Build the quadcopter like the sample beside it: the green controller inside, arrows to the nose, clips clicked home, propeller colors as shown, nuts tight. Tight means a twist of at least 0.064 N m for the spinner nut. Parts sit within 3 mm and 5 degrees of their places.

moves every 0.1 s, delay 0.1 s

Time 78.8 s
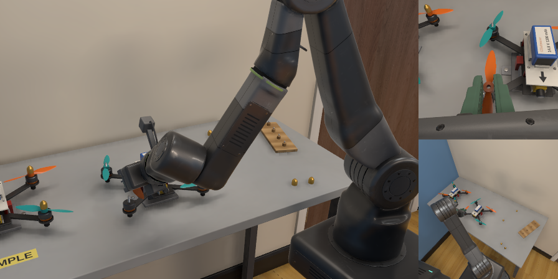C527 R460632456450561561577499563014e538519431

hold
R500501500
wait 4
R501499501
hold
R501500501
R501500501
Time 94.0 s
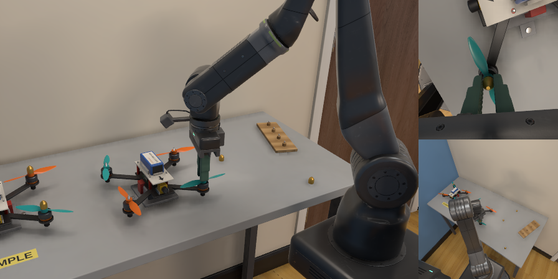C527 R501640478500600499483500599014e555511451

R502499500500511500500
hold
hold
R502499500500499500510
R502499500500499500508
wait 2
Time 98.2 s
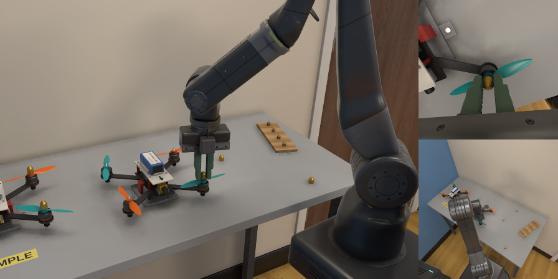C527 R501640478500600500598500521014e555511451

hold
R501499500500504500500
R501499500500525500500
R501499500500547500500
R502499500500557500500
R502499501500559500500
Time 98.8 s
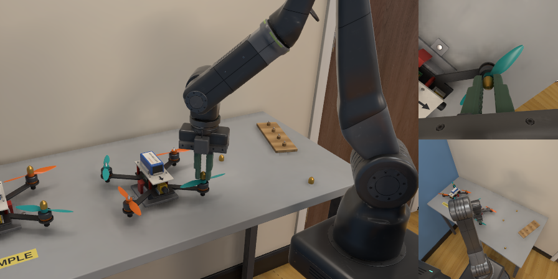C527 R501640478500600500596500474014e555511451

R502499500500559500500
R502499500500559500500
R502499500499559500500
R502499500499559500500
R502499500500560500500
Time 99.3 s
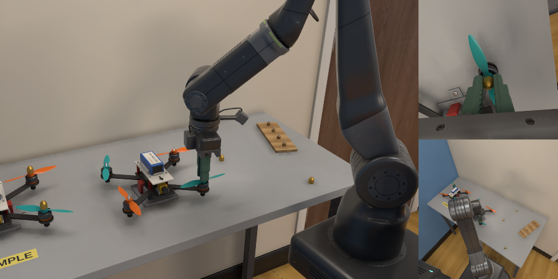C527 R501640478500600500518500402014e555511451

R502499500500560500500
R502499500499559500500
R502499500499559500500
R502499500500559500500
R502499500500559500500
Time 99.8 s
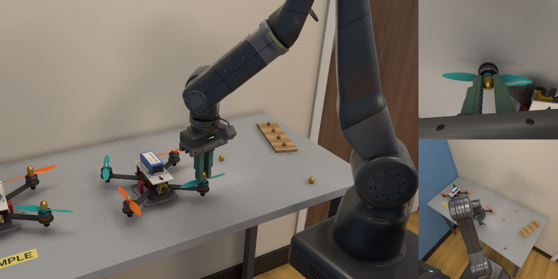C527 R501640478500600500419500441014e555511451

R502499500500559500500
R502499500500559500500
R502499500499559500500
R502499500499560500500
R502499500500560500500
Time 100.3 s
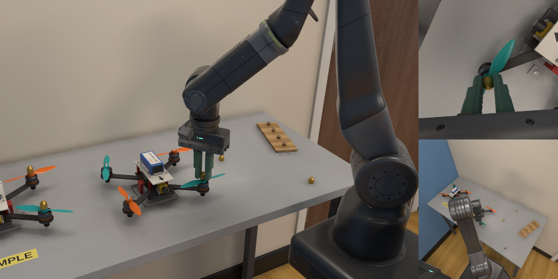C527 R501640478500600500412500548014e555511451

R501499500500559500500
R501499500500559500500
R501499500500555500500
R501499500500534500500
R501499500500512500500
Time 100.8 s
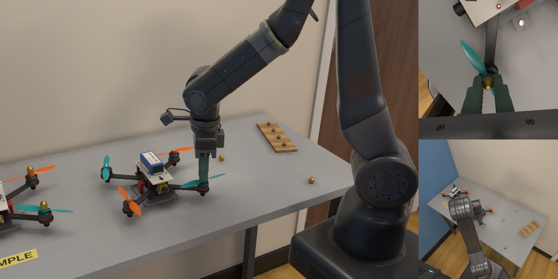C527 R501640478500600500498500600014e555511451

hold
hold
R501499500500500500510
R501499500500500500508
hold
hold
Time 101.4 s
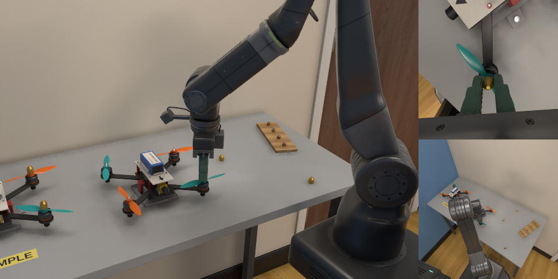C527 R501640478500600500502500600022e555511451

R501499500500496500500
R501499500500475500500
R501500500500453500500
R501500500500443500500
R501500500500441500500
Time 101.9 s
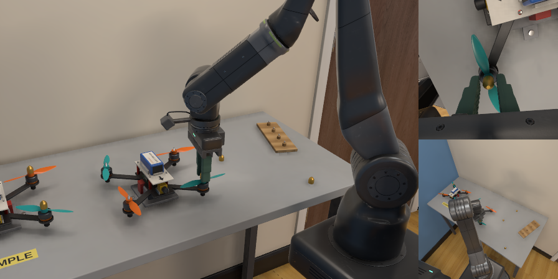C527 R501640478500600500456500590022e555511451

R501500500500441500500
R501500500500441500500
R501499500500440500500
R501499501500440500500
R501499501500441500500
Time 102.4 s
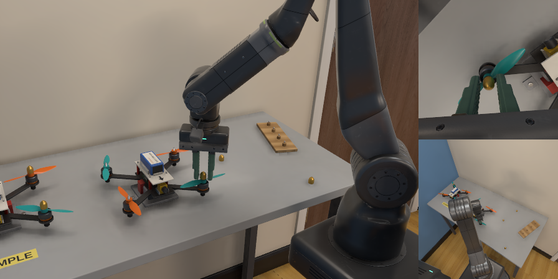C527 R501640478500600500400500498022e555511451

R501500500500441500500
R501500500500441500500
R501499500500441500500
R501499500500441500500
R501500500500441500500
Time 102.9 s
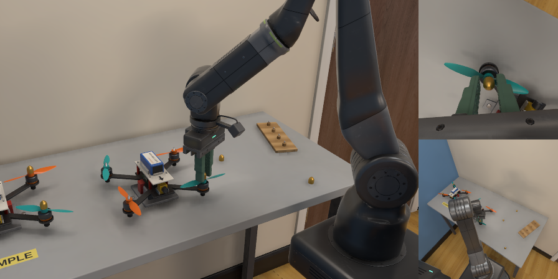C527 R501640478500600500458500409022e555511451

R501500500500441500500
R500499500500441500500
R500499500500441500500
R501500500500441500500
R501500500500441500500
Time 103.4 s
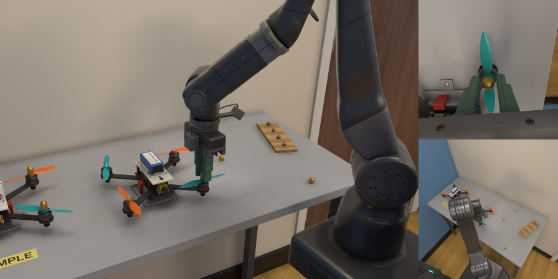C527 R501640478500600500564500423022e555511451

R501499500500441500500
R501499500500441501500
R501500500500445501500
R501500500500466500500
R501499500500488500500
